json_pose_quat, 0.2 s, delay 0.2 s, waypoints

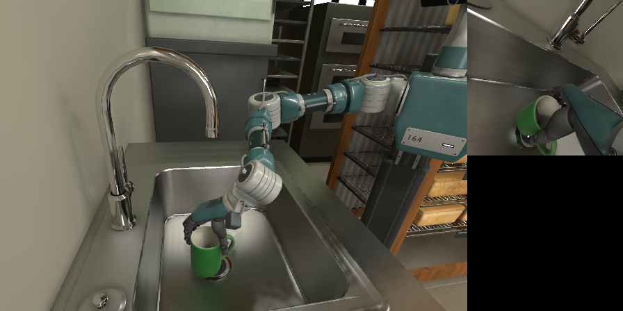R 605 -379 838, 1 0 -100, 26 -96 0, 78, tips 15 0 126, 21 92 125, 4 94 125, -12 90 122, -27 92 108. Camera 943 -105 1296, -76 -48 -44, -56 83 6
{"arm": {"position": [0.605, -0.379, 0.838], "rotation": [0.001, -0.991, -0.133, -0.005], "gripper": 0.078, "thumb": [0.015, 0.000, 0.126], "index": [0.021, 0.092, 0.125], "middle": [0.004, 0.094, 0.125], "ring": [-0.012, 0.090, 0.122], "little": [-0.027, 0.092, 0.108]}}

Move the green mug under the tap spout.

{"arm": {"position": [0.592, -0.380, 0.816], "rotation": [0.006, -0.983, -0.186, -0.005], "gripper": 0.064, "thumb": [0.015, 0.011, 0.128], "index": [0.020, 0.080, 0.125], "middle": [0.004, 0.092, 0.125]}}
